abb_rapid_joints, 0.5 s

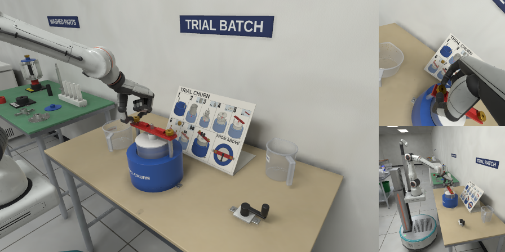R joints 26 -9 127 22 37 -57, 523 -137 225, 0 1 -100, 100 0 0, 13, tips 26 42 154, 26 88 156, 9 64 89, -14 61 80, -31 59 72. Torso joints 458. Base. Camera -45 -884 641, 69 58 -44, 63 -78 -3
MoveAbsJ [26.1,-8.6,126.7,21.7,36.8,-57.4], vmax, fine, tool0;
g_MoveTo 13.0;
Set_thumb [25.6,41.8,154.3];
Set_index [26.3,88.0,156.3];
Set_middle [9.2,64.1,89.2];
Set_ring [-14.0,61.2,79.5];
Set_little [-31.2,59.4,72.4];
Set_torso [458.0];
Set_base [0.0,0.0,0.0];

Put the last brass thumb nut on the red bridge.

MoveAbsJ [28.1,-8.8,127.0,21.7,37.6,-59.9], vmax, fine, tool0;
g_MoveTo 18.0;
Set_thumb [25.6,39.3,154.2];
Set_index [26.3,92.0,156.1];
Set_middle [9.2,64.1,89.1];
Set_ring [-14.2,61.5,79.2];
Set_little [-30.4,58.9,72.8];
Set_base [0.1,0.0,0.0];
